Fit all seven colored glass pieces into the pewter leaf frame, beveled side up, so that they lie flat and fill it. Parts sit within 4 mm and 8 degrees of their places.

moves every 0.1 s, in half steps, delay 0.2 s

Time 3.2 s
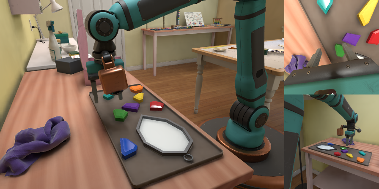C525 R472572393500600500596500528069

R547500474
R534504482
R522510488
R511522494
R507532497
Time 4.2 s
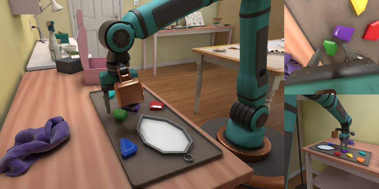C525 R481579387500600500596500529069

hold
hold
R502498500500500500472
hold
hold
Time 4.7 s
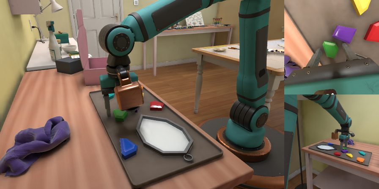C525 R481581387500600500596500529069

hold
hold
R502498500500500500495
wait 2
R502490500
R504480499500498500500
R512464490500490500500
R525452476500478500504
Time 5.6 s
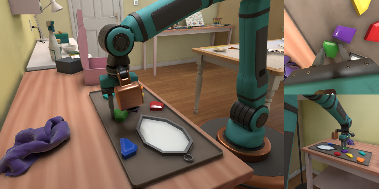C525 R481581387500600500596500529044

R550448446500452500500
R576454416500426500500
R601468388500400500500
R618482371500384500500
R624492364498376500500
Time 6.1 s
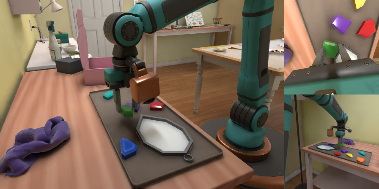C525 R489573378500600500584500554044

R623500365498378498500
R608508383498394498500
R588516404500414498500
R560518436500442500500
R537514462498464500500
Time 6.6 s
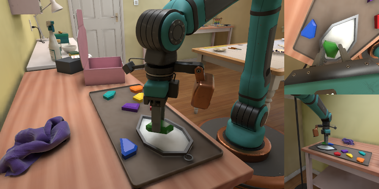C525 R512572353500600500521500598044

R519508483
hold
hold
hold
hold
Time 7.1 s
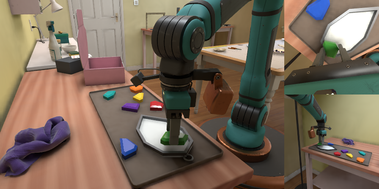C525 R518575347500600500500500600044

hold
hold
hold
R500498500
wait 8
R500502502
R498508502
R498516502
R500518500
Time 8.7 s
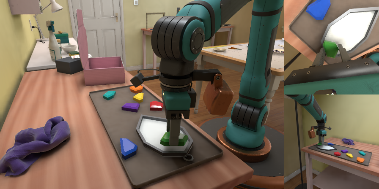C525 R518575346500600500500500600044

R502518500
R502514500
R502510498
hold
hold
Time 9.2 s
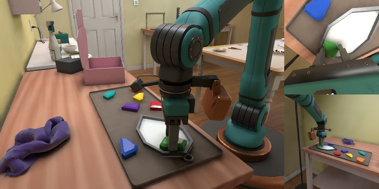C525 R517579346500600500500500600044

hold
hold
R502498500500500500510
R502498500500500500506
hold
hold
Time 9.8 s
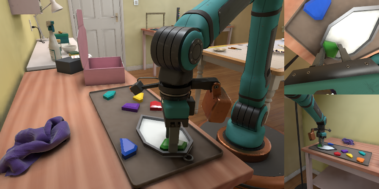C525 R517580346500600500500500600046

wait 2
R500492502
R499484504
R494474513500506500500
R485464528500518500500
R466464557500538500500
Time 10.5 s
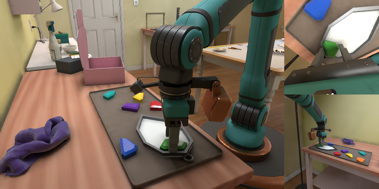C525 R517578346500600500500500600050

R446468588500558500508
R424478619500578500500
R412486641500592500505
R406492652502600500500
R405496658502604500500
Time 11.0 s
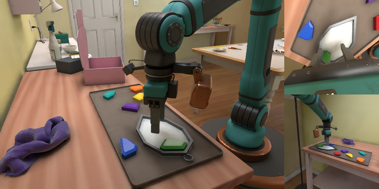C525 R508573360500600499533500594063

R403498657502606500500
R403498659502606500500
R403498659502606502500
R403498659502604502500
R406500654502602502500
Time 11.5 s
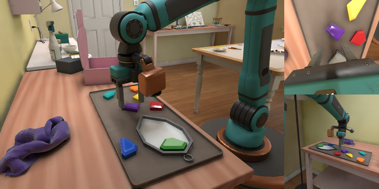C525 R489573390501600500586500550063

R409504646502596500500
R423512626502584500500
R437518603502568500500
R459518570502546502500
R476516542502528502500
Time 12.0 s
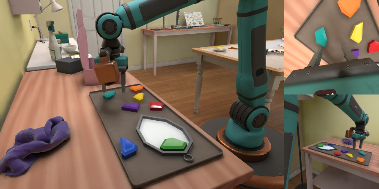C525 R471574419501600499599499487063

R490508521
hold
hold
hold
hold
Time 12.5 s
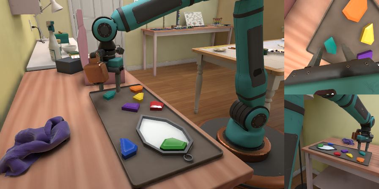C525 R466577426500600500596500471063

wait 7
R500504498
R500510498500502500500
R500516498
R500518500
R502516500
R502510500
